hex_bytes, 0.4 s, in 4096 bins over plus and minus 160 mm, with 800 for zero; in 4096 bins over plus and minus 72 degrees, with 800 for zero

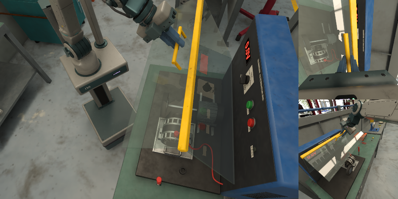R 72 386 425, 71 69 -15, 68 -72 -15, 12. Camera 1795, -4 86 51, 100 4 0

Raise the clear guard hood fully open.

7FCC3C91C7217F9806FFF
